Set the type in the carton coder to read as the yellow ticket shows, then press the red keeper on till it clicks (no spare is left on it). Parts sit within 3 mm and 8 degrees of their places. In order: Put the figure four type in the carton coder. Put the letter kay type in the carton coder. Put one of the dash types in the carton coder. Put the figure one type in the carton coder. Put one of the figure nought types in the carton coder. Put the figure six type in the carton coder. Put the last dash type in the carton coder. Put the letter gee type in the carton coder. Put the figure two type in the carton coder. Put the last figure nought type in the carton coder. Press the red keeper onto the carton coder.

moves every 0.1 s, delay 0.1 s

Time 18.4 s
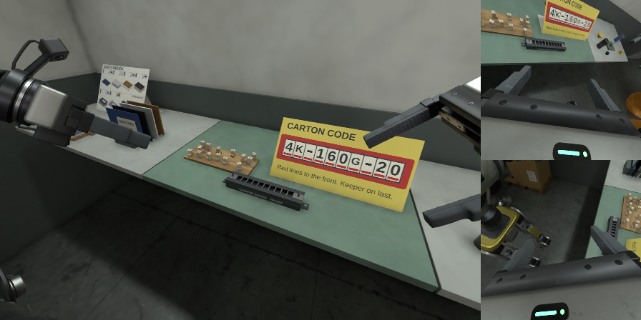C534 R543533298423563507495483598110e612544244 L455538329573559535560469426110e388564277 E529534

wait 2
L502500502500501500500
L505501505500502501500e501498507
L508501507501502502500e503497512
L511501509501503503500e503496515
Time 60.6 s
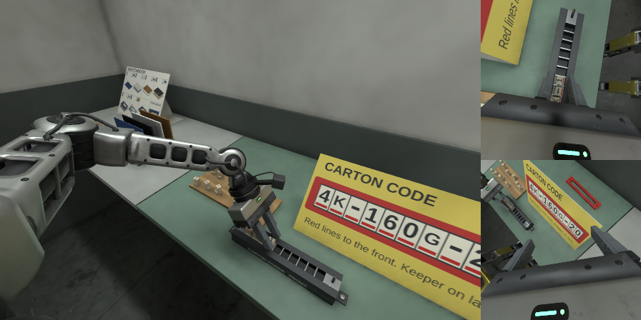C534 R611539285477579557593500538110e623535193 L518602323546582466442500419027e425538326 E529534

L499482510501470502500
L498488514500465502500
L498492517500462502500
L498496519500461502500
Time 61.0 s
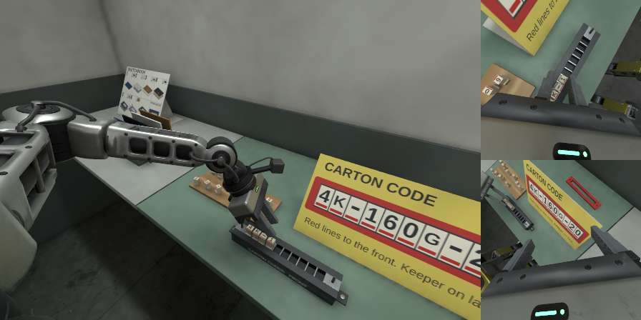C534 R611539285477579557593500538110e623535193 L518595327554583488479500402027e418533324 E529534

Re500499500 L498498520500460502500e503503501
L498499521499459502500
L498500522498457502500
L498500523498456502500
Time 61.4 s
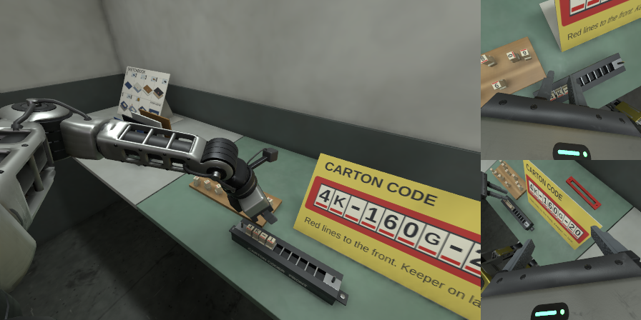C534 R611539285477579557593500538110e623535193 L517593335548585520538500408027e419532324 E529534

L498500523498457502500
L498500522498457502500e533499511
L497500522498457502500
L497500522498457501500
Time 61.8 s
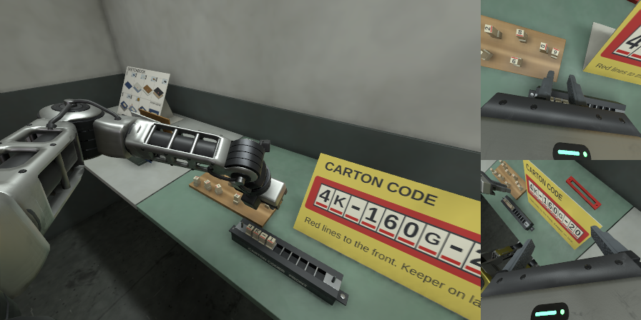C534 R611538285477579557593500538110e623535194 L516592347520588543591500458027e435533329 E529534

L498500522498457500500
L498501521497457500500e534500503
Re500498499 L498502521497458500500e532498501
L498503520498458499500e531502500
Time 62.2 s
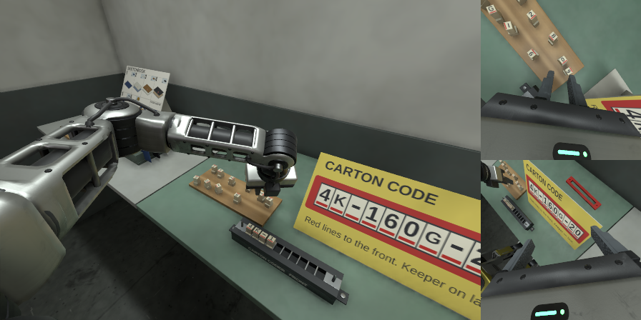C534 R611539285477579557593500538110e623535193 L514594355494590544599500515027e446535331 E529534

L498506518498460499500e530505499
L499506514499467499500e525505498
L499507509499475499500
L499507504499483499500
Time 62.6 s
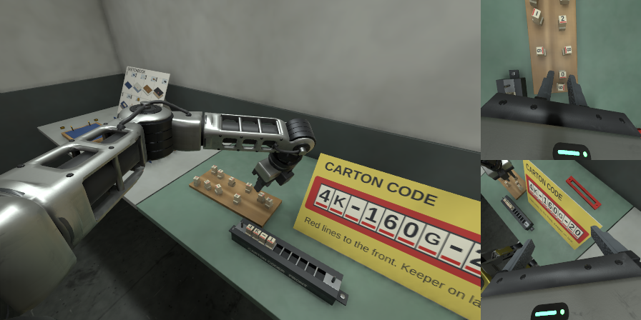C534 R611539285477579557593500538110e623535194 L514596363471591529571500571027e461537330 E529534

L500506502500490499500
L500503501501495500500
L500502500500498500500
hold
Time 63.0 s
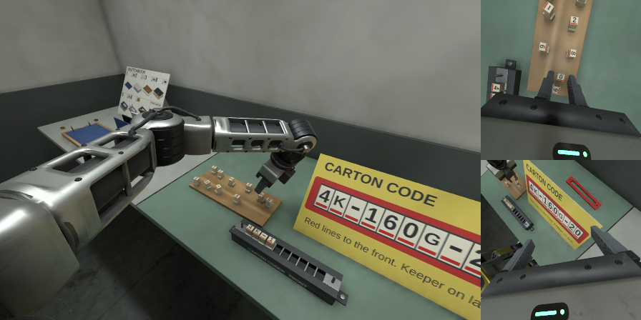C534 R611539285477579557593500538110e623536193 L513598364467591525560500580027e463538330 E529534

hold
hold
L501506501
L501512502
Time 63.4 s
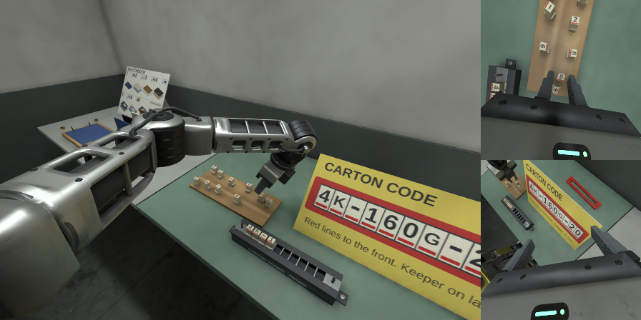C534 R611539285477579557593500538110e623536194 L514599364467591524560500580027e463539330 E529534

L501516501
L501516500
L500513500
L500509500
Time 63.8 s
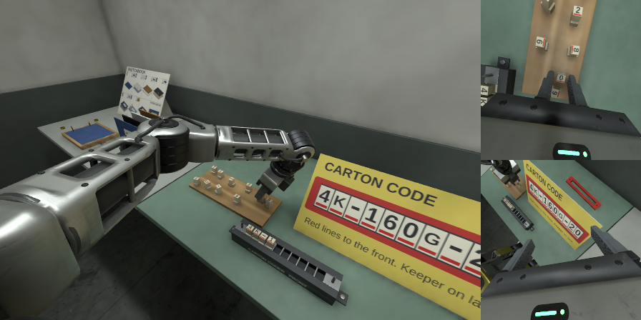C534 R611539285477579557593500538110e623536193 L514605365467591524560500580027e464541329 E529534

L500505500
L500503500
hold
hold
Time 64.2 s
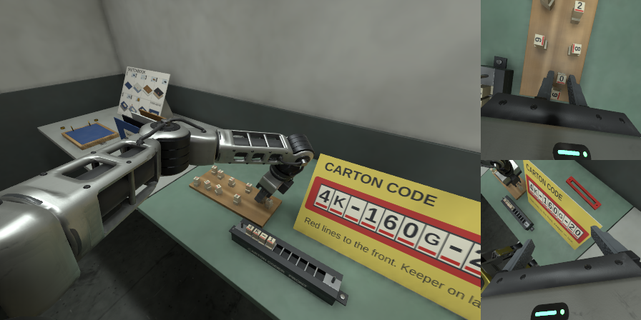C534 R611539285477579557593500538110e623536193 L514607365467591524560500580027e464543329 E529534

hold
L500500500500499500483
hold
L500500500500500500500
hold
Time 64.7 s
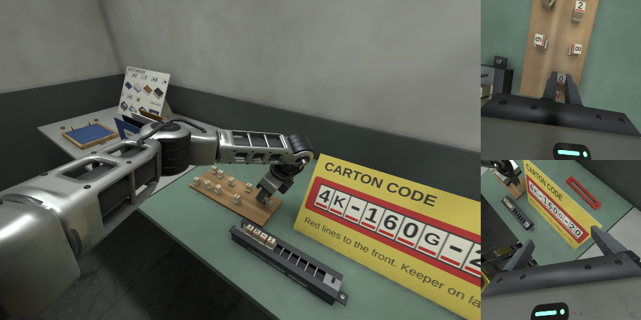C534 R611539285477579557593500538110e623536193 L514607365467591524559500581015e465543329 E529534

L500496500
L500488500
L501478498500503500500
L501467496500508500500
L503467486500518500500
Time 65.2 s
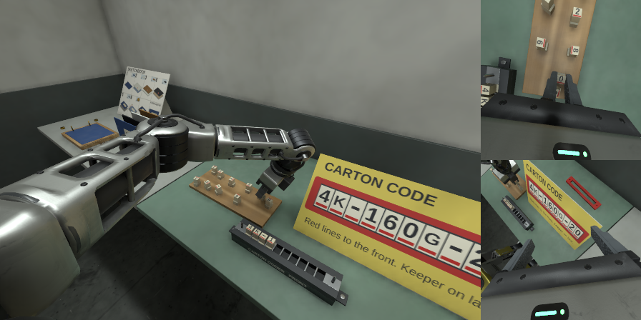C534 R611539285477579557593500538110e623536193 L514602364468591525561500579015e464540330 E529534

L507478469500532500500
L510490457500540500500
L511497453500542501500
L512500451500542501500
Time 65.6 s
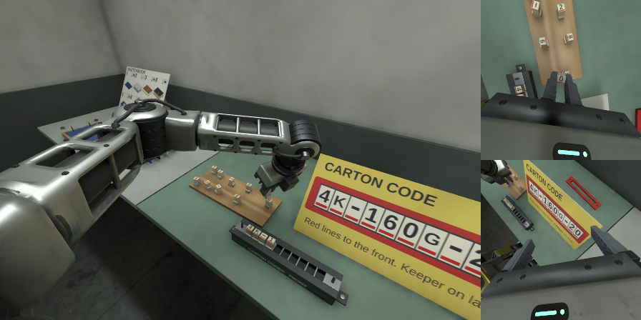C534 R611539285477579557593500538110e623536194 L517592352482591536589499546015e455535331 E529534

L512500451499542500500
L512501451499542500500e492496500
L511503453499542500500
L509507461499537500500
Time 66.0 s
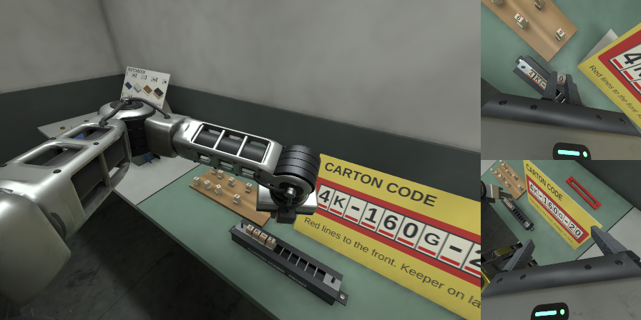C534 R611539285477579557593500538110e623536193 L522592330507591540599500483015e450534331 E529534

L506514475499528500500
L503516488500517500500
L501516495500507500500
L501513499
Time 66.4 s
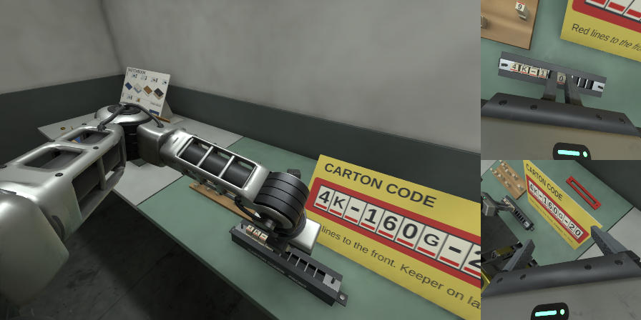C534 R611540285477579557593500538110e623536193 L525597318523591533582500443015e448536331 E529534

L501507500
L500503500
hold
hold
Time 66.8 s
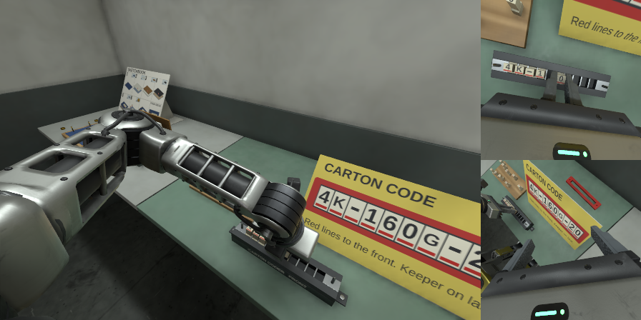C534 R611540285477579557593500538110e623536193 L525601318524591533581500441015e448538331 E529534

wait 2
L499502500
L499504500
L500505500
L501505501
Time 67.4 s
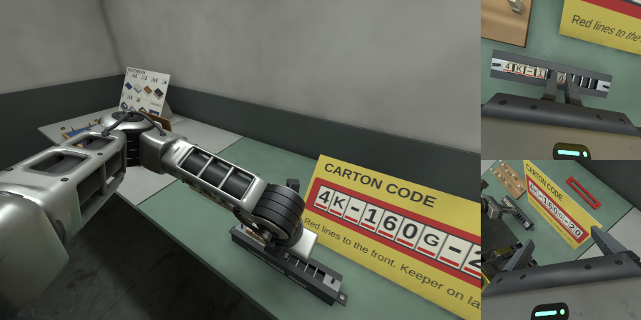C534 R611540285477579557593500538110e623536193 L525602318524592533581500442015e448539331 E529534

L500505500
L500506500
L500506500
L500505500
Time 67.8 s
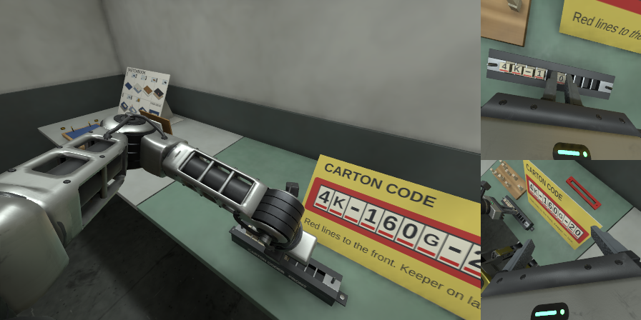C534 R611540285477579557593500538110e623536193 L525605318524592533581500442015e448541331 E529534

L500503500
hold
hold
L500500500500500500512
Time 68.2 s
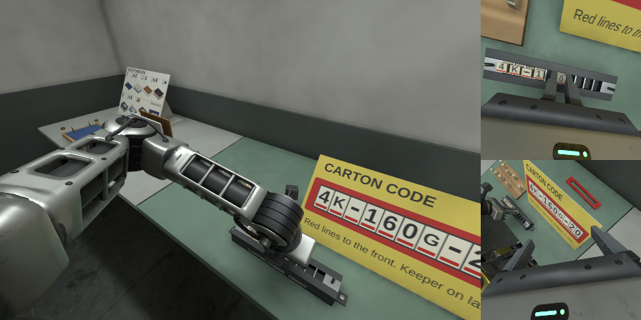C534 R611540285477579557593500538110e623536193 L525606318524591533581500442015e448541331 E529534

hold
hold
hold
hold
L500494500e501493501
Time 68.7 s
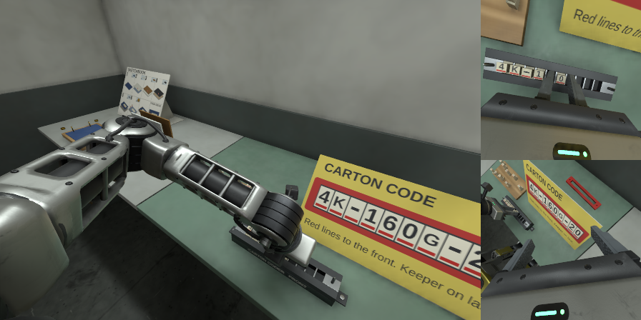C534 R611540285477579557593500538110e623536193 L525606318524591533581500442027e448541331 E529534

L500486500
L499479505498492501500
L498473514495481503500
L497478525492471504500
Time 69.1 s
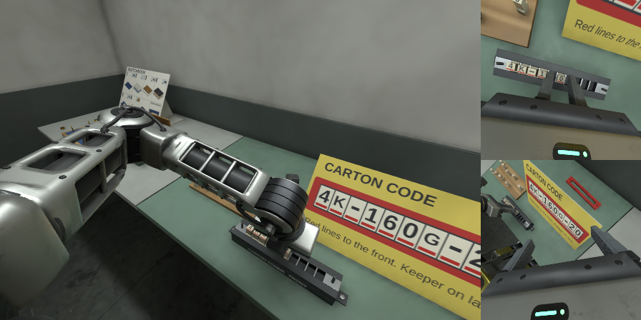C534 R611539285477579557593500538110e623536193 L525598320520592533586500449027e449537331 E529534

L495488537490463503500
L493496544489459502500
L493499545488458501500e504501500
L493501545488458499500e504501500
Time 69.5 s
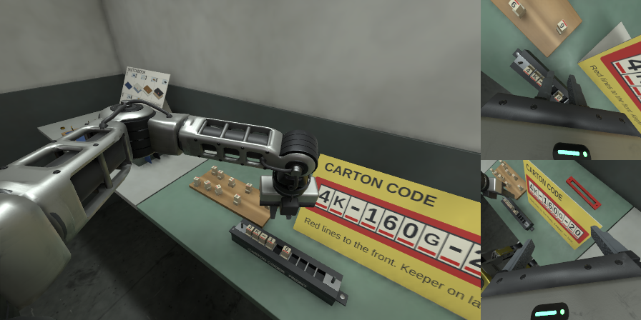C534 R611539285477579557593500538110e623536193 L522594337499597522600500504027e451535331 E529534

L494501545489458496500
L494504539491463495500
L495508530493471496500
L497510519496479497500
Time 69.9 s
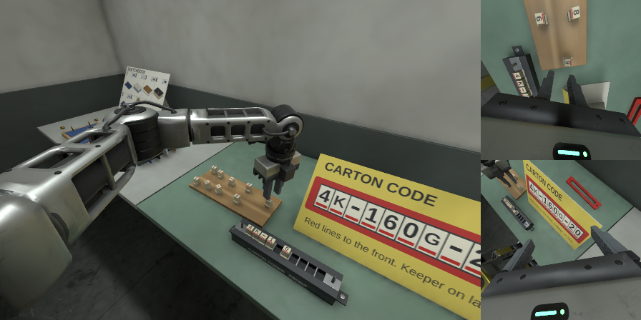C534 R611539285477579557593500538110e623536193 L520595354497600504580500559027e452536331 E529534

L499512510498486497500
L500509504499493498500
L500505501500497499500
L501502500
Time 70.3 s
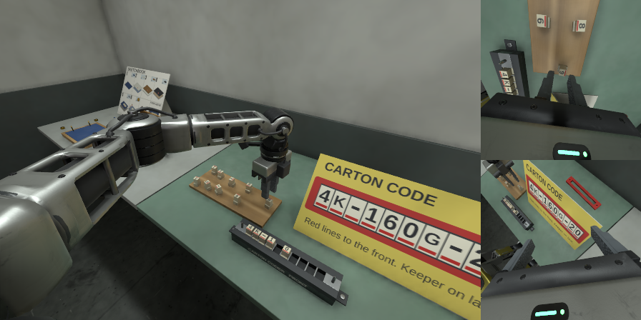C534 R611539285477579557593500538110e623536193 L519599358500600500568500574027e453539331 E529534

L500501500500500500500
hold
hold
L501506501
L502512501
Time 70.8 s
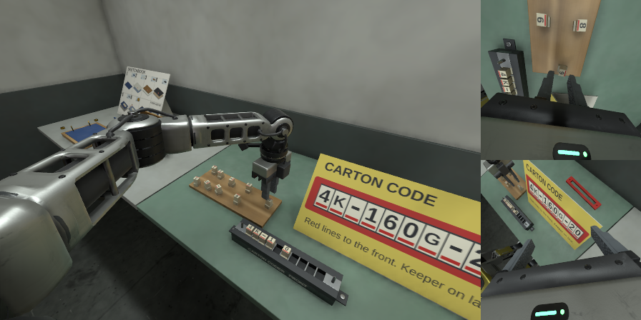C534 R611539285477579557593500538110e623536194 L519599358500600500567500574027e453540331 E529534

L501516501
L500517501
L500514500
L500508500
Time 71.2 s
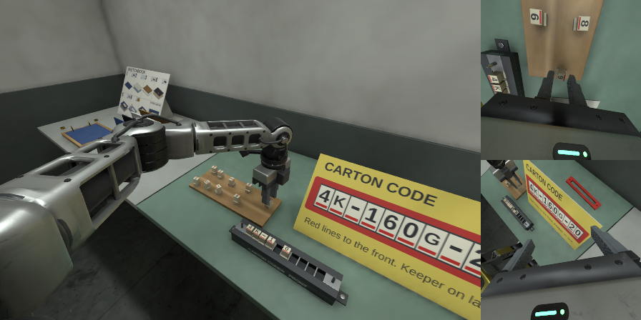C534 R611539285477579557593500538110e623536194 L520606359500600500568500574027e454543330 E529534

L500505500
hold
L500501500
hold
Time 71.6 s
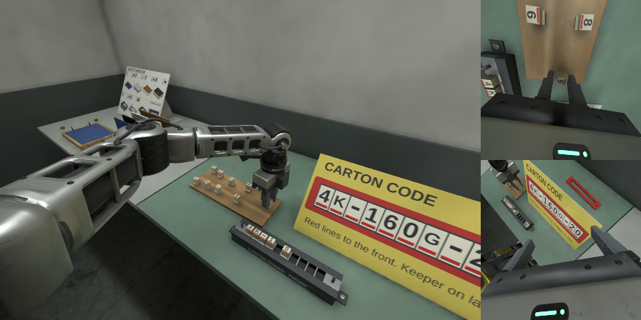C534 R611539285477579557593500538110e623536194 L520608359500600500568500574027e454544330 E529534

hold
L500500500500500500483
hold
hold
hold
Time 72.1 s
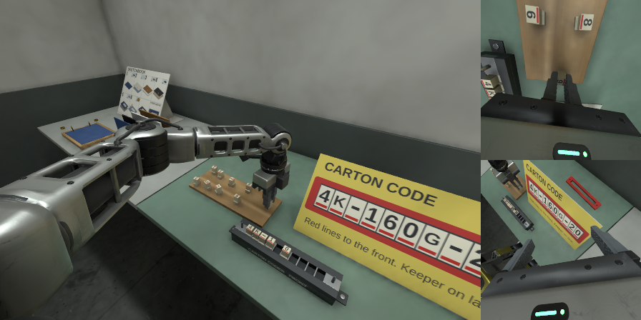C534 R611539285477579557593500538110e623536194 L520608359500600500568500574014e454544330 E529534

L500495500
L500488500
L500478500500503500500
L500470498500510500500
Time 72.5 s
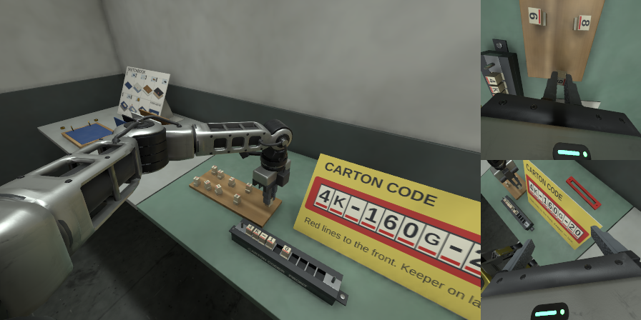C534 R611539285477579557593500538110e623536194 L520605359500600500568500573014e454543330 E529534

L500470494500522500500
L500479488500534500500
L501488483500542500500
L501494480500544500500
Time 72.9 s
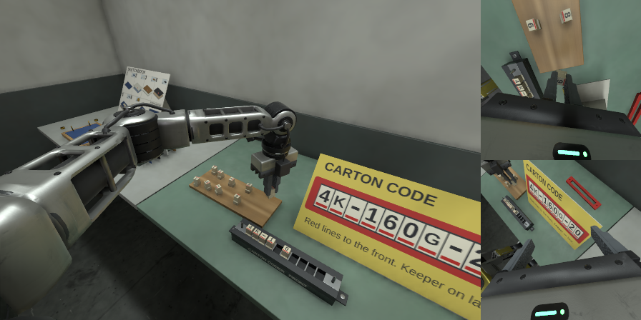C534 R611539285477579557593500538110e623536194 L520594355500600500591500541014e452538331 E529534

L500497479500544501500
L500499478500544501500
L500500478499544500500
L500500478499544500500
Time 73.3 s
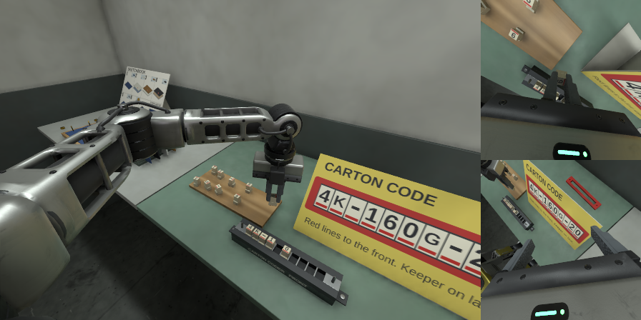C534 R611539285477579557593500538110e623536194 L520592345500600500597500474014e450537331 E529534

L501500478500544500500e497497500
L501500478500544500500e497497500
L500500478500544500500e498499500
L500501478500545500500e500500500
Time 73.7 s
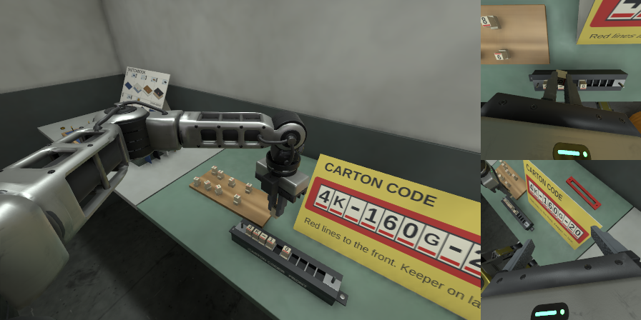C534 R611539285477579557593500538110e623536193 L520593336500600500559500419014e448536331 E529534

L501501479499545500500e501499500
L501500479499544500500e503499500
L501502479500544500500e503500500
L500504481500544500500e503500500
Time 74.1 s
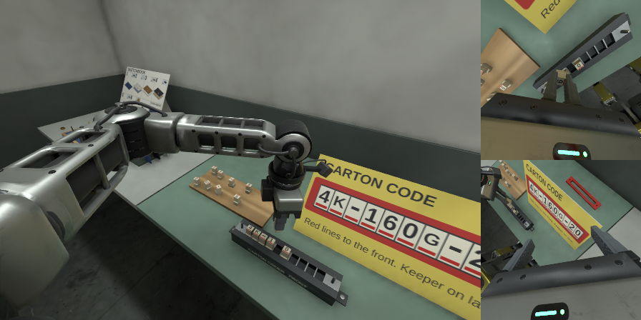C534 R611539285477579557593500538110e623536193 L521593326500600500494500400014e448536331 E529534

L500507485500539500500
L500511491500530500500
L500515496500518500500
L500516499499507500500
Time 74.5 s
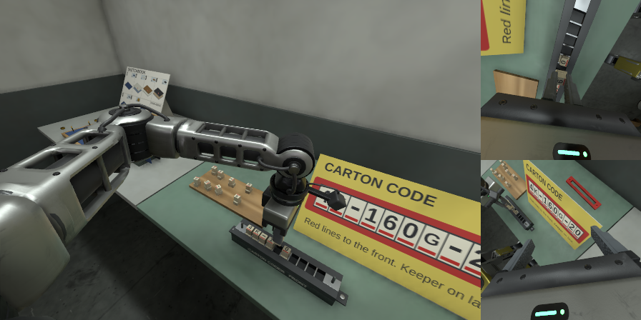C534 R611539285477579557593500538110e623536193 L521597321500600500444500417014e449537331 E529534

L500513500
L500507500500500500500
hold
hold
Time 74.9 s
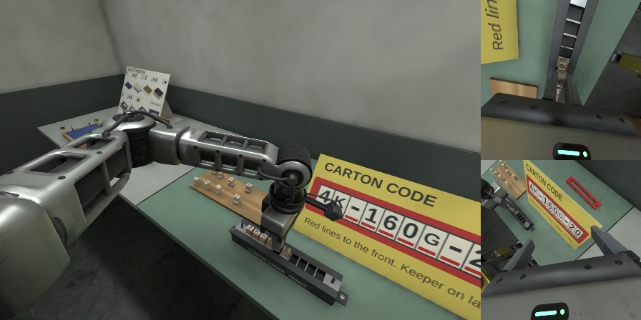C534 R611539285477579557593500538110e623536193 L521602320500600500442500419014e450540331 E529534

L500500500
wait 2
L501501500
L502502500
L501503500
L500504500
L500505500
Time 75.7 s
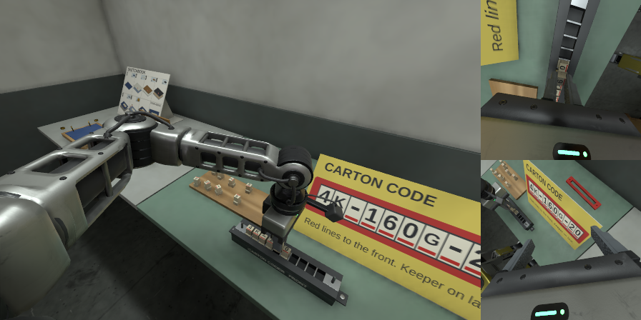C534 R611539285477579557593500538110e623536193 L521602320500600500442500419014e450540331 E529534

L500506500
L500506500
L500505500
L500505500
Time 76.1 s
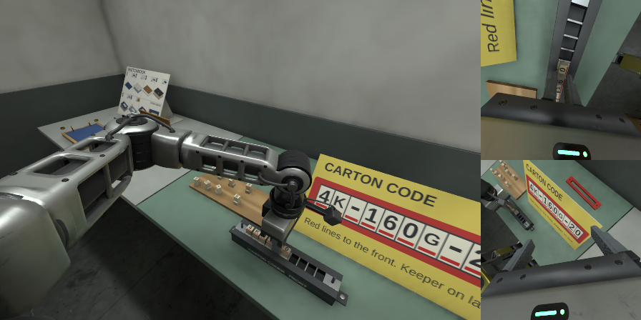C534 R611539285477579557593500538110e623536193 L521605320500600500442500419014e450541331 E529534

L500504500
hold
hold
L501500500501500500513
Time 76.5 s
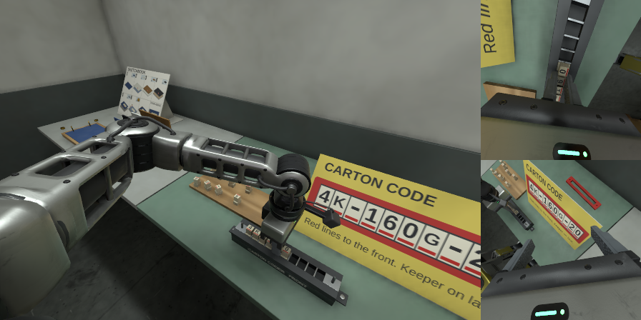C534 R611539285477579557593500538110e623536193 L521606320500600500442500419014e450542330 E529534

hold
hold
L499495500
L499487500
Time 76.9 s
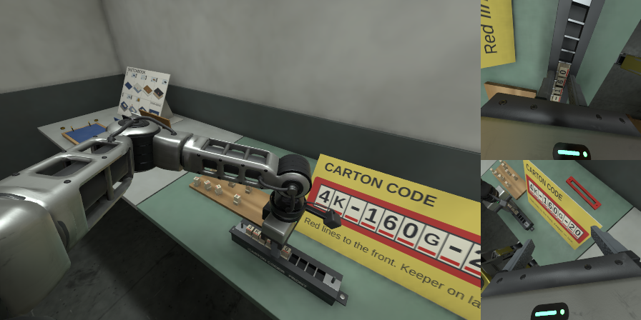C534 R611539285477579557593500538110e623536193 L521607320500600501442500419027e451542331 E529534

L497479504498496498500
L491472511496489495500
L482475524495482492500
L473485537495477489500
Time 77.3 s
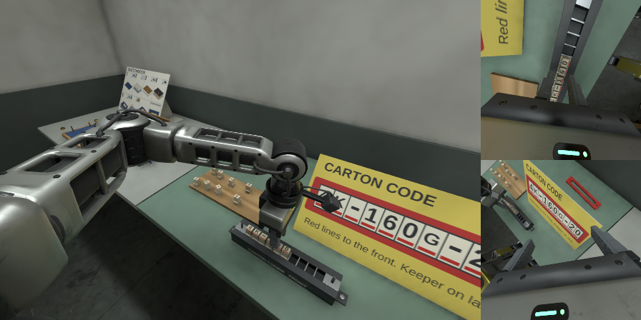C534 R611539285477579557593500538110e623536193 L518596324506600497451500413027e441538330 E529534

L467494545495475487500
L465499547496475487500
L465500547498475487500
L465500548499475487500
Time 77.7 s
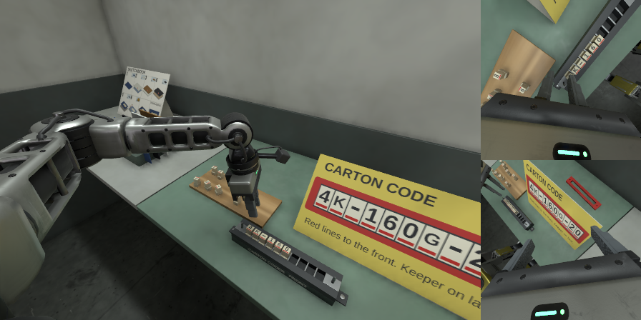C534 R611539285477579557593500538110e623536193 L506594341524597496483500401027e423539325 E529534

L464500549501475486500
L464501549502474486500
L467503543503476487500
L474505535504479489500
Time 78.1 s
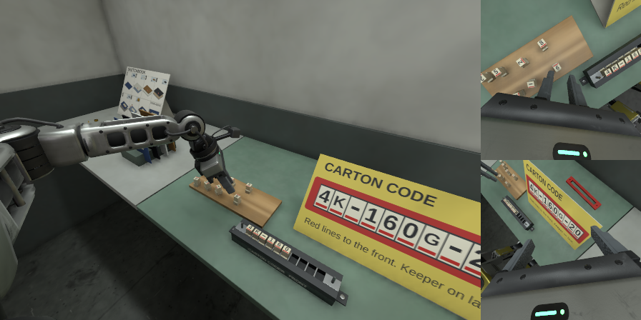C534 R611539285477579557593500538110e623536193 L490594362543590509522500402027e407539316 E529534

L482507525504483492500
L489509515503488495500
L494508507502493497500
L498505503501496498500
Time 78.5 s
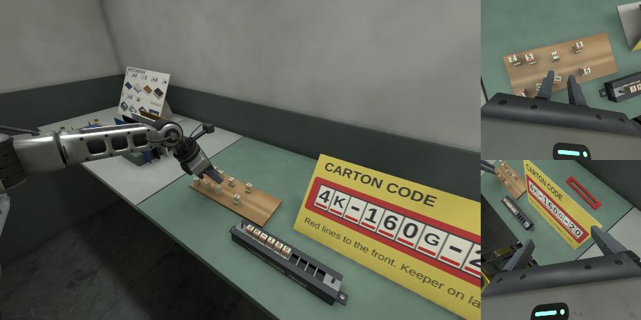C534 R611539285477579557593500538110e623536193 L480597374550583527548500412027e401540311 E529534

hold
hold
hold
hold
L500501499
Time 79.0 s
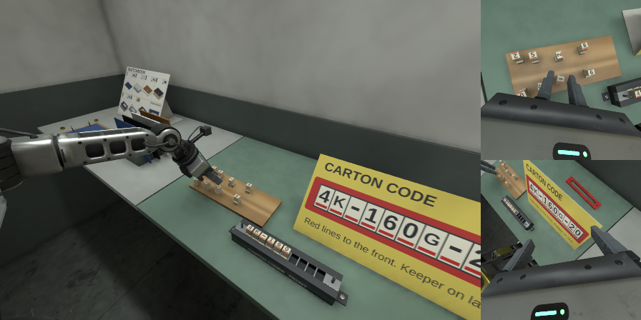C534 R611539285477579557593500538110e623536193 L480598375550582528550500413027e401540311 E529534

L501506498
L502512498
L502516498e503500503
L500517499
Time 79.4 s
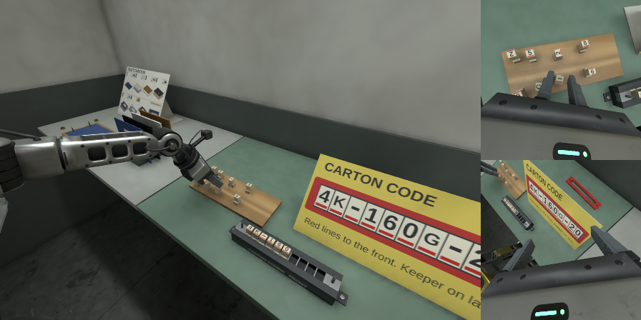C534 R611539285477579557593500538110e623536193 L481603374550582528550500413027e401540311 E529534

L499512501
L500509500
L500505500
hold
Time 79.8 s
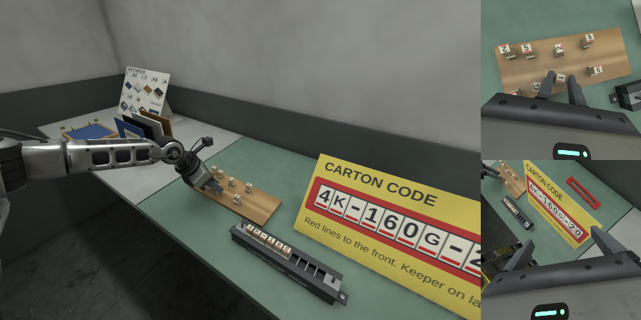C534 R611539285477579557593500538110e623536194 L481606374550582528550500413027e402541312 E529534

L500501500
hold
hold
hold
L500499500500500500483
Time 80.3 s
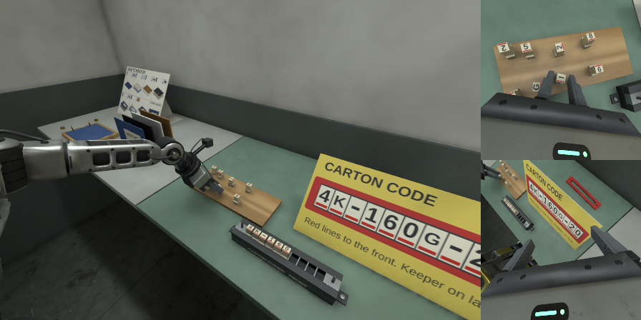C534 R611539285477579557593500538110e623536194 L481607374550582528550500413027e402541312 E529534

hold
L500500500
hold
L500496500
L500489500
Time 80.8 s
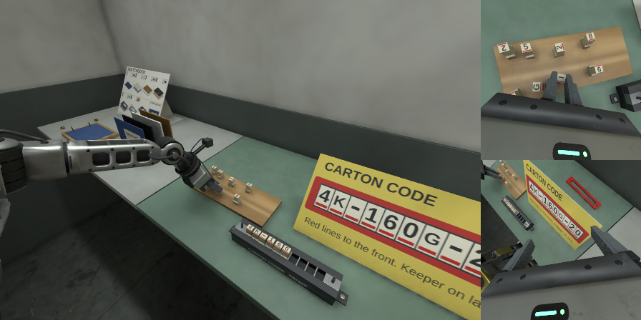C534 R611539285477579557593500538110e623536194 L481607374550582528550500413015e402541312 E529534

L501479499
L503469496500499500500
L511468486500496500500
L525478471500493500500
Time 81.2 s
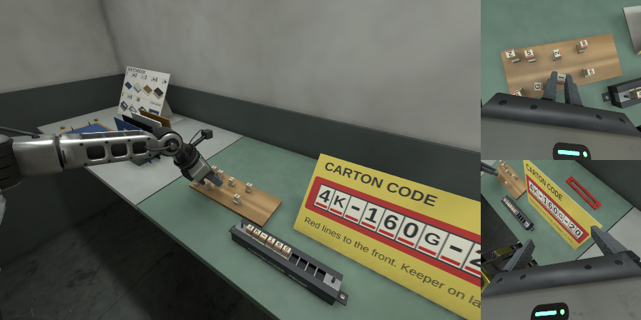C534 R611539285477579557593500538110e623536193 L481598373550582529550500414015e401539311 E529534

L533489461500492500500
L536495458500492500500
L536498457499492500500
L536500457499492500500
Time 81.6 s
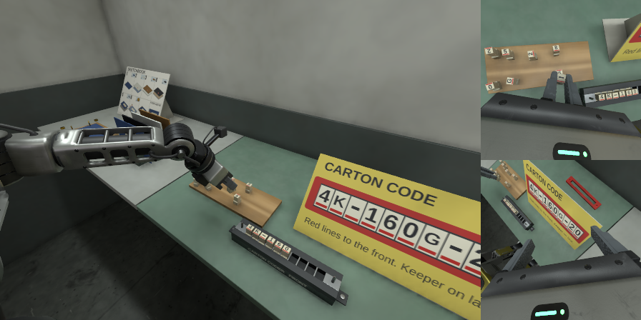C534 R611539285477579557593500538110e623536194 L494591358546582535560501420015e402539313 E529534

L536500457500492500500
L537500457500493499500e538512521
L537500457499493499500e546513521
L536501457499492500500e555514520
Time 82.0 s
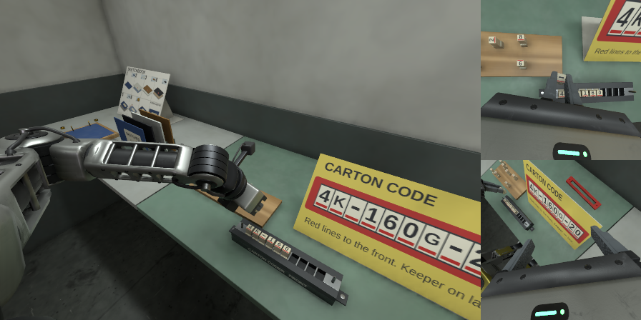C534 R611539285477579557593500538110e623536194 L511591339542582540568500427015e416544321 E529534

L536502457500492500500e563516516
L536502457500492500500e568516510
L530507462500492500500
L521513474500493500500
